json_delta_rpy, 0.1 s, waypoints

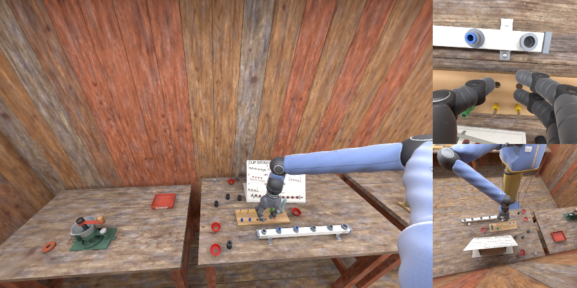R 587 -434 96, -2 0 -100, 18 98 0, 28, tips 0 -26 177, 15 24 178, -15 24 178. Base. Camera 144 -31 885, 85 -20 -50, -23 -97 0

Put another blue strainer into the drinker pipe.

{"arm": {"position": {"x": 37.1, "y": 59.0, "z": -14.3}, "rotation": {"roll": 0.6, "pitch": 0.2, "yaw": 0.0}, "thumb": {"thumb_x": 0.0, "thumb_y": -0.7, "thumb_z": -0.1}, "index": {"index_x": 0.0, "index_y": 0.1, "index_z": 0.0}, "middle": {"middle_x": 0.0, "middle_y": 0.1, "middle_z": -0.1}}}
